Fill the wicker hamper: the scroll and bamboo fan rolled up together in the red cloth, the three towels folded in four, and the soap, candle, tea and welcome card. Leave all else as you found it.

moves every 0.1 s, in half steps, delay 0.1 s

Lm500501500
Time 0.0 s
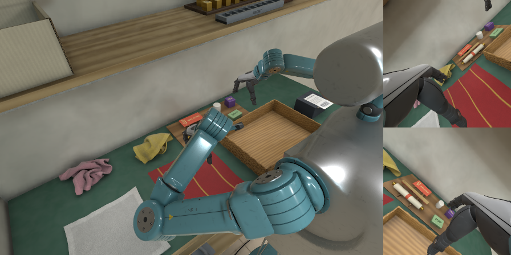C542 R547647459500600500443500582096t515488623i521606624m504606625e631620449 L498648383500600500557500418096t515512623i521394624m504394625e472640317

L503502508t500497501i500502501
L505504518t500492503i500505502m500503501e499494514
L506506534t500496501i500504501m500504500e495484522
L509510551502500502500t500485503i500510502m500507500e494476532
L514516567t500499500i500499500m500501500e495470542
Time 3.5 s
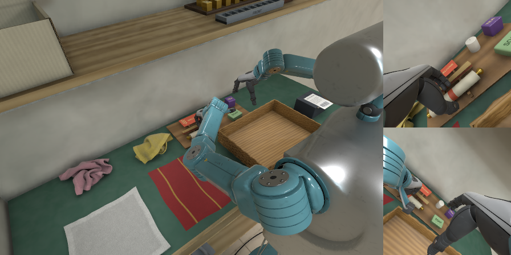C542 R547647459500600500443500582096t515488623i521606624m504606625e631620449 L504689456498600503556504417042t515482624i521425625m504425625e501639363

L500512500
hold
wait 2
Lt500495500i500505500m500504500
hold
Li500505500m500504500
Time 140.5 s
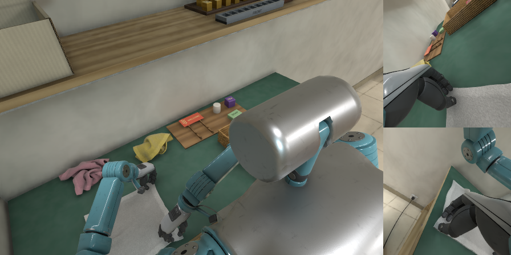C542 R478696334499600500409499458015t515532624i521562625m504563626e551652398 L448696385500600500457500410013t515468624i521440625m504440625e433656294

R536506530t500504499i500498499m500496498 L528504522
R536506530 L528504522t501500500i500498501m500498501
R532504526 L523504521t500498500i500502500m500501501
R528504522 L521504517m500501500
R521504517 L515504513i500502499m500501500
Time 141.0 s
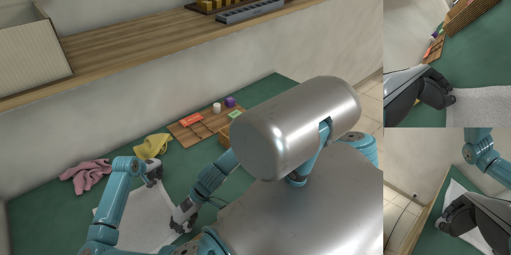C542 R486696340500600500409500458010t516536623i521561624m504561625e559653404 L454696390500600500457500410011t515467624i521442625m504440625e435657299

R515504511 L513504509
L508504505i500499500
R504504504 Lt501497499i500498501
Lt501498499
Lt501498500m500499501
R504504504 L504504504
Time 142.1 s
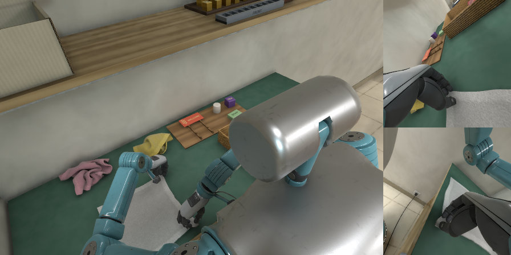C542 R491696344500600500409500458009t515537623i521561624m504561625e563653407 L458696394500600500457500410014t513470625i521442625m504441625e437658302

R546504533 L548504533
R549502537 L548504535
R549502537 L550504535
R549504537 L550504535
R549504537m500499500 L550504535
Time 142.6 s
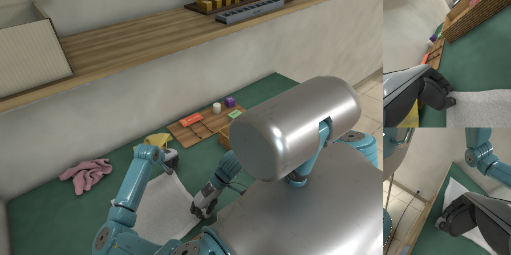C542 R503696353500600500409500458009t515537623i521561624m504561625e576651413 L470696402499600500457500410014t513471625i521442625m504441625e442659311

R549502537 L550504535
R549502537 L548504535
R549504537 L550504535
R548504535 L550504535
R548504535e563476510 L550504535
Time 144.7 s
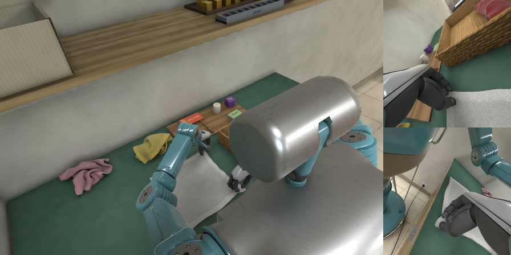C542 R536695378500600500409500458009t515536623i521560624m504560625e623635417 L503695427500600500457500410012t514468624i521442625m504441625e466654339

R487468517500502500500 L487466481500496500500
R478470530500510500500t500498501i500501501m500501500 L471468462500488500500t500501500i500498500m500498500
R472474538500520500500t500495501i500503501m500504500 L456470445500480500500t500502500i500497500m500497500
R469478544500528500500t500487501i500510501m500511500e486486507 L441474430500472500500t500508500i500490500m500491500
R469482544500534500500t500494501i500503501m500504501 L435478422500466498500t500503500i500496500m500497500
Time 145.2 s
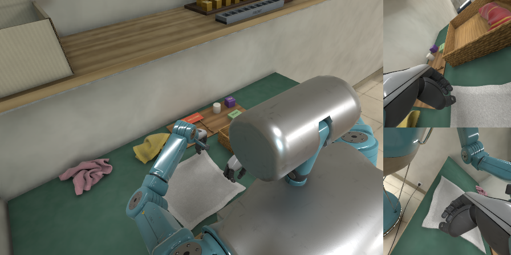C542 R531687385500600500405500468014t515533624i521562625m504562625e620632418 L496687417499600501467501406014t515468624i521439625m504438625e455656330

R469486542500538500500t500492500i500507500m500506500 L437486420498462498500t500507500i500493500m500493500
R472490538500538500500t500498500i500502500m500502500 L441490424498462500500t500503500i500497500m500498500
R478496532500536500500t500492500i500508500m500507500 L452494437498466500500t500508500i500492500m500492500
R481498523500534502500t500498500i500502500m500502500 L465496448498470500500t501502500i500498500m500498500
R485500519502532500500t500493500i500506500m500506500 L473500456498474500500t501507500i500494500m500493500
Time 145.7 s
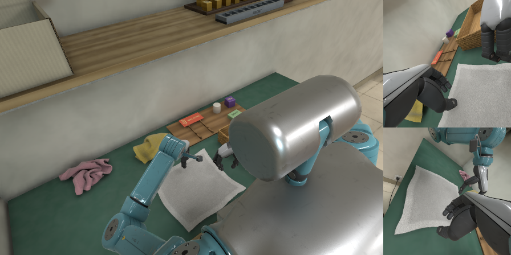C542 R524684395500600499400500500034t515523624i521572626m504571625e616633419 L481683398500600501499501400032t515477624i521429625m504429625e445661314

R487500517502530500500t500498500i500501500m500502500 L477500459500476500500t500503500i500498500m500498500
R489500513500530500500t500493500i500507500m500507500 L477502461500478500500t500508500i500492500m500493500
R489500513500530500500t500498500i500502500m500502500 L479502461498478500500t500503500i500498500m500498500
R489500511500530500500t500493500i500507500m500507500 L482500463498478500500t500507500i500493500m500493500e486502477
R489500511502530500500t500498500i500502500m500502500 L482500465500478500500t500502500i500498500m500498500
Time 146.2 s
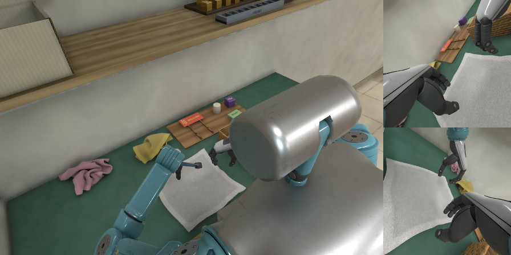C542 R521684399500600500403500526045t515517624i521577626m504577625e612635420 L476683388500600501518501402045t515483624i521423625m504423625e442663307

R489500511502530500500t500493500i500507500m500507500e474506504 L482502467500478500500t500507500i500493500m500493500
R491500511500530500500t500498500i500501500m500501500e474504504 L486502467498480500500t500502500i500498500m500498500
R491500509500530500500t500493500i500506500m500506500e472508502 L486502469498480500500t500507500i500493500m500493500
R490502507500530500500t500498500i500502500m500501500e470512502 L488502473500482500500t500502500i500498500m500499500
R492500505500530500500t500493500i500507500m500507500e468510500 L490500475500482500500t500507500i500493500m500494500
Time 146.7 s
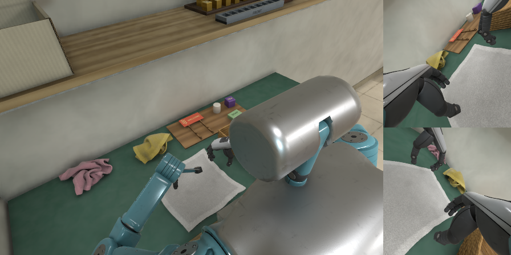C542 R518684402500600500414500551056t515511624i521582626m504583625e606637420 L471684379500600500537500407057t515489624i521417625m504417625e441664301

R492500505500532500500t500498500i500502500m500502500 L492502476500482500500t500502500i500499500m500499500
R492500505502532500500t500493500i500506500m500507500 L495504480500484500500t500507500i500494500m500493500
R494500502502530500500i500505500 L497504482500484500500
R496500500500526500500 L499504486498486500500
R496500500500522500500 L503502490498490500500
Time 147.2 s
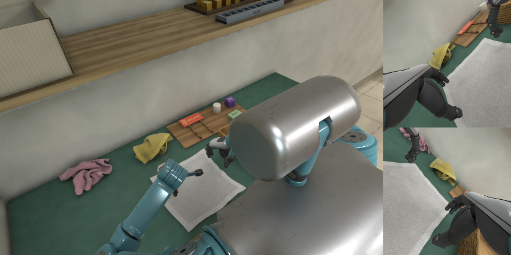C542 R515684403500600500434500575073t515503624i521591626m504591625e596641420 L469684373500600501553501415073t515497624i521409625m504409625e441666299

R498502500500516500500m500501500 L504502494500494502500i500499500
R498500500500512500500 L502502496500496502500
L500502498500498500500
hold
L500500500
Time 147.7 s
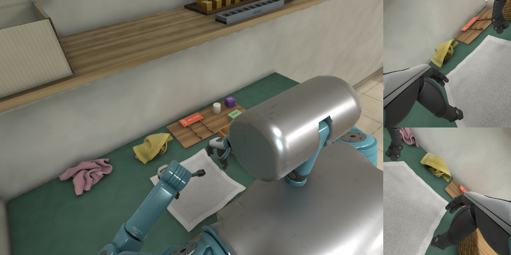C542 R515684403500600500443500582075t515502624i521592626m504592625e593642420 L470685371500600501557501418075t515499624i521408625m504408625e442667299

hold
R500502498
R498504496 L500502498
R493506492 L502506494500498500500
R491510487500498500500 L501510492
R489516483502496500500 L501514490500498500500
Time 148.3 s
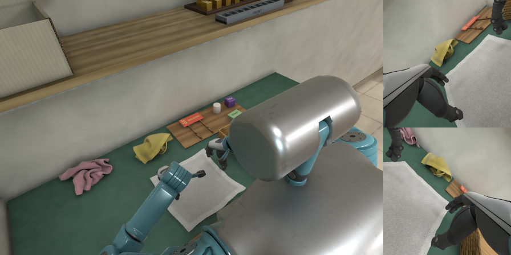C542 R514686401500600500443500582075t515502624i521592626m504592625e591643419 L470686370500600501557501418075t515499624i521408625m504408625e442667298

R487522481 L503520488500498502500
R487526483 L503526488502498502500
R489528489500498500500e490510495 L501528492502498500500
R493530492e498508496 L502530496
R498526498e502510496 L500528498
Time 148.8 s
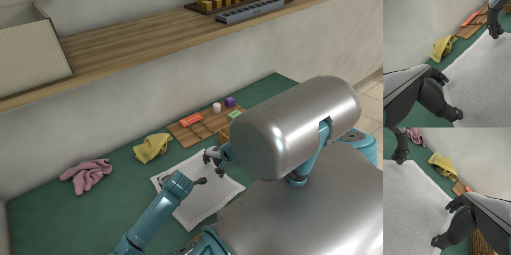C542 R511692398500600501441499581075t515502624i521592626m504592625e588647417 L471692368499600501559501419075t515499624i521408625m504408625e443669293

R500526500e504512496 L500526498
R500520500e504508498 L500518500
R500514500 L500512502
L500508500
Rt501500500
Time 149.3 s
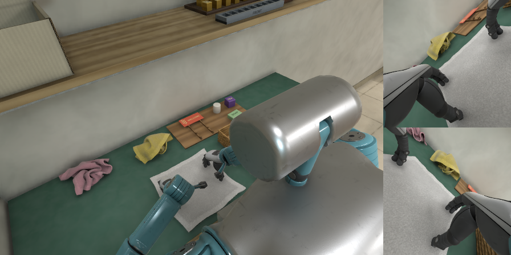C542 R511696397499600501441499581076t514502624i521592626m504592625e588648417 L471696368499600502559502419076t514499624i521408625m504408625e444670291

L500504500t501500500m500499500
Ri500500499
R502506500500500500500t501502500i500499499m500498500 Lt501499500i500502500m500500501
Rt501505500i500499500 Lt501494500i500505500m500502500
Rt501511501i499495501m500496500 Lt501489501i500508501m500504500
Rt501514501i499493501m500495500 Lt501486501i500509501m500505500
R500506500 Lt501487501m500506500
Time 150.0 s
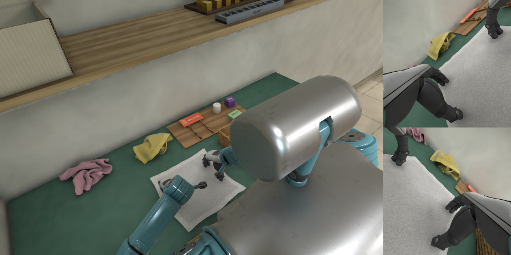C542 R511696397499600501441499581073t515503624i521591626m504592625e588648417 L471696368499600501559502419070t515496624i521413625m504409625e443670291

Rt501514500i500493500m500494500 Lt501487500i500506500
Rt501514499i500494500 Lt501488499i500505499m500504499
Rt501514499i500494500m500495500 Lt501487499i500506499m500504499
Rt501514499i500494500m500494500 Lt501487499i500507500m500506500
Rt501513499i500492500m500493500 Lt501491499i500505500m500506500
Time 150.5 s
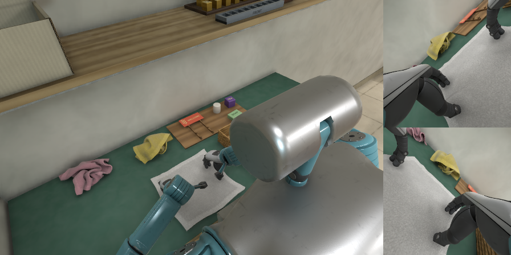C542 R511696397499600501441499581059t515512624i521585626m504587625e588648417 L471696368500600501559501419055t515488624i521420625m504415624e443670291

Rm500493499 Lt500493500
Ri500493499m500493499 Lt500497500i500501500m500502500
Rt501506500i500495500m500495500 Lt500502500i500497500m500499500
Rt501504500 Lt500504500i500495500
Rt500503500i500498500m500498501 Lt500505500i500495500m500498500
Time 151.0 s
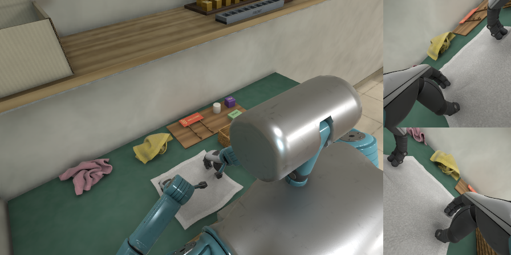C542 R511696397499600501441499581048t515517624i521580625m504580624e588648417 L471696368499600501559501419049t515485624i521422625m504419625e443670291

Lt500506500i500495500m500498501
Rt500502500m500498500 Lt500506500
Ri500499500 Lt500507500i501497500
Lt500505500i501499500m500500501
Rt500501500i501500500m500499500 Li501500500
Rt500498500i500501500m500501500 Li500501500m500501500
Rt500496500 Lt500504501
Ri500502500 Li500501500
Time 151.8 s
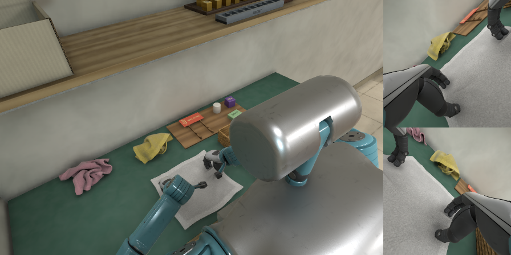C542 R511696398499600501441499581048t515516624i521579625m504580625e588648417 L470696368499600502559502419054t515487625i521418625m504419625e443670291

Rt500495500m500502500 Li500502500
Rt500497500i501500500m500500501 Lt499500500i500503500m500502500
Rt500496501 Lt500498500i500502500
Lt500492499i500505500m500503499
Rt501496501 Lt501486498i500508499m500505499
Rt500499500i500498500m500498500 Lt501486498i500508499m500506499
Rt500504500i500497500 Lt501486498i500507499m500506499
Rt501510499i500494499m500496499 Li500505500m500505500
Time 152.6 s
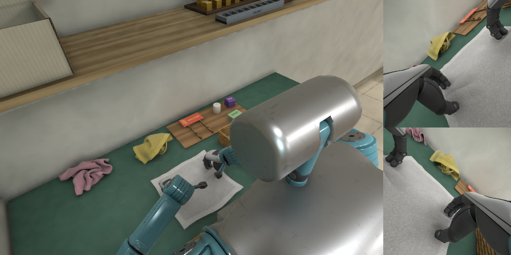C542 R511696398499600501441498581048t515516625i521579625m504579626e588648417 L471696368499600501559501419041t515480624i521425625m504423625e444670291

Rt501514498i500491499m500495499 Lt500496500m500504500
Rm500494499 Lt500499500i500502500
Rt501514497i499494499m500494499 Lt500502501i500501500m500501500
Rt501511498i499495499m500494499 Lt499504501i500499500
Rt501509498i500495499 Lt499505501m500500501
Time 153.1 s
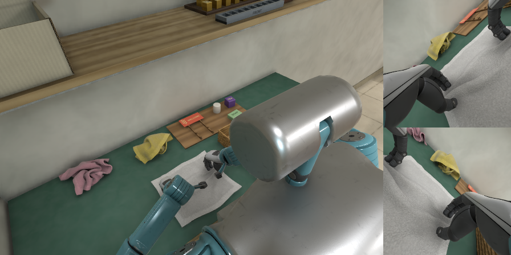C542 R511696397499600501441499581034t515524623i521571625m504575625e588648417 L471696368499600502559502419031t516474623i521428625m504427625e444670291

Rt500504500i500497500 Lt499506501
Rt500503500i500497500m500496500 Lt499504501i500500501m500502501
Rt500504500i500497500m500495500 Lt500499500i500501500m500501500
Rt500502500m500496500 Lt500493499i500505499m500502499
Rt500501500i500499500 Lt500490498i500506499m500504499
Rt500500501 Lt500490498i500506499
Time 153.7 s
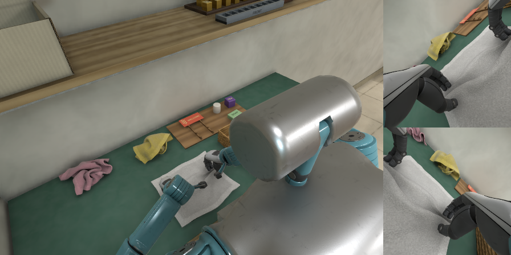C542 R511696398499600501441498581024t516530623i521567624m504571625e588649417 L471696368499600502559502419030t516474624i521430625m504428625e444670291

Rt500498500m500498500 Lt500490498i500505499m500504499
Rt499496501i500501501 Lt501492498i500505499m500504499
Rt500499500m500500501
Rt500504500i500498500m500498500 Lt500495499i500505500m500503500
Rt500509498i500495499m500497499 Lm500503500
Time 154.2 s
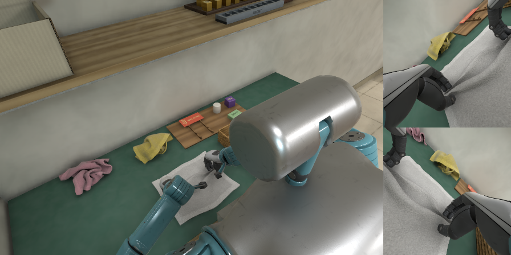C542 R511696398499600501441498581023t516530623i521567625m504571625e588648417 L471696368499600502559502419016t516465622i521435624m504432624e444670291

Rt500510498i500494499m500496499 Lt500495499
Rm500495499 Lt500494499i499505499m500503500
Rt501507498i500495499 Li499506499m500503500
Lm500504499
Rt501505499i500495499m500496500 Lt500494498i500505498
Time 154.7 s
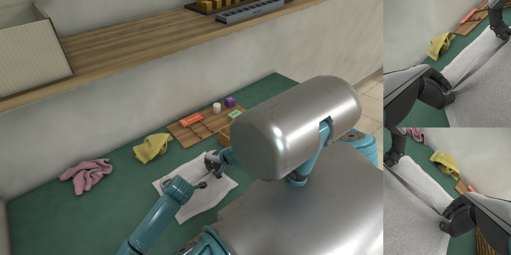C542 R511696398499600502441498581013t516538622i521563624m504568625e588649417 L471696368499600502559502419011t516463622i520438624m504435624e443670291

Rm500496499 Li500505498m500504499
Rt501505499
Ri500495499m500496499
hold
Rm500496500
Rt501505498i499494498
hold
Rt500506499
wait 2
Ri500494499m501496499
Rt501506498
Ri500493498m500495498
Rm500495499
R502506498t501508497i500492497m500495498 Lt500492498i500506499
R502500498t502512496i500489497m500494499 L500498500t500489496i500508498m500504499
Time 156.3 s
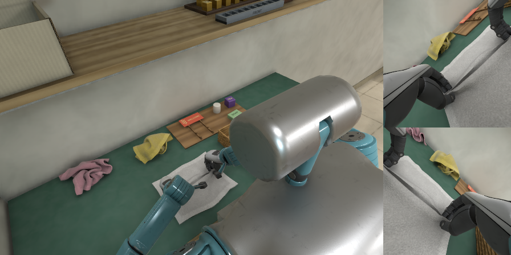C542 R511696398499600502441498581009t515540622i521562625m504564625e588648417 L471696368499600502559502419010t517462622i520438624m504436624e444670291

R502494498m500494498 L500490500t500488496i500509498m500505499
R502482500500502500500 L500480500500502500500t500488496i500509497
R502472500t501512495i499489496m500495498 L500470500m500504499
R500462500t501513495i499488496 L498462500502502502500t500488496i500509497m500504499
R500456500502502500500 L498456502m500505499
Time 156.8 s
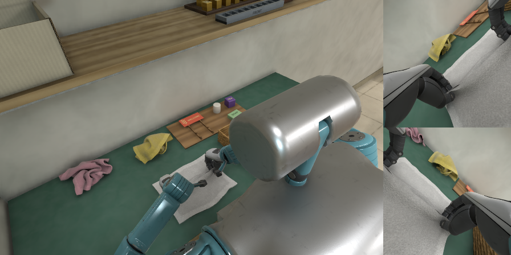C542 R511692397499600501442498581006t516541622i521561625m504562624e587647417 L471691368499600502558502419006t518460622i521440624m504438624e443669293

R500454500 L498454502500502502500i500510497e489482523
R500454500502502502500m501495498 L496454502t499487495m500505498e488480525
R500454500 L496454504502502500500
R500454502e491474509 L498454504i499511496m500505498
R498454504502500500500e493472509 L496454504500500502500
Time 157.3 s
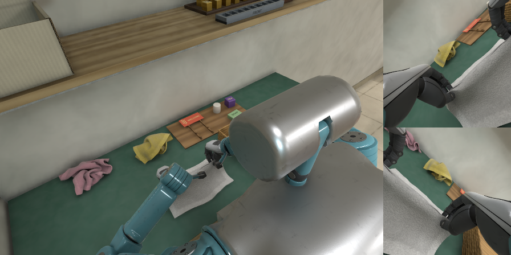C542 R511679397498600503443497582005t516541622i521561625m505562624e585641419 L470679369498600503557504418005t518460622i521439625m504439624e440665299

R496456504e492474507 L496456506500500502500e488470527
R496460506 L496460506e479462521
R496468506 L496468504502500500500e479460515
R496476504502500502500 L496476504e483468509
R498484502e498480504 L498484502e488476507
